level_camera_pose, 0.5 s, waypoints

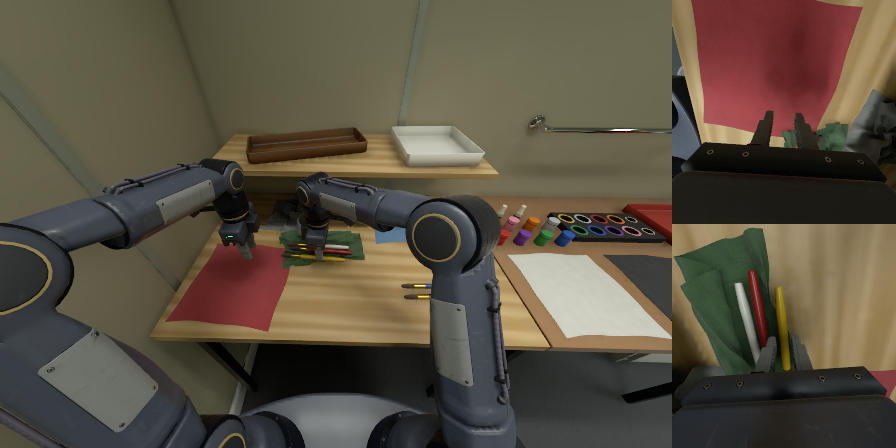R -47 513 439, 0 100 0, -10 0 -99, 22. L -234 458 402, 0 100 0, 0 0 100, 30. Base. Head 0 42. Camera 549, 0 67 74, 100 0 0
R488628360500600500490500401022 L442615351500600500500500600030 B500500500 E500500

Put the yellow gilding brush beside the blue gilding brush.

R488633360
